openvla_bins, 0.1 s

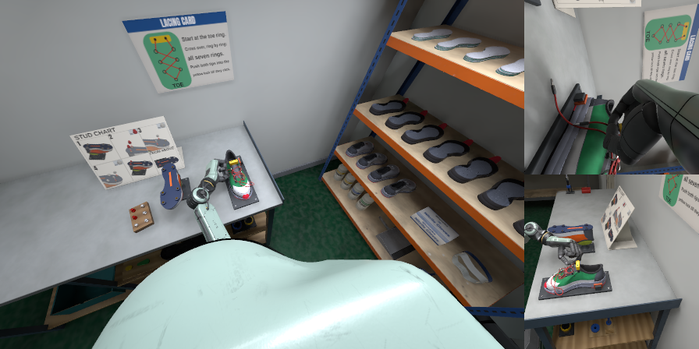R -179 -22 901, 58 -6 81, -40 -89 21, 0, tips 22 47 129, 25 62 131, 8 52 82, -13 49 73. Base. Camera 822, 0 -59 -81

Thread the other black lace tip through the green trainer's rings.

125 128 127 127 120 132 0 128 128 128 128 128 128 128 128 127 128 128 128 128 128 128
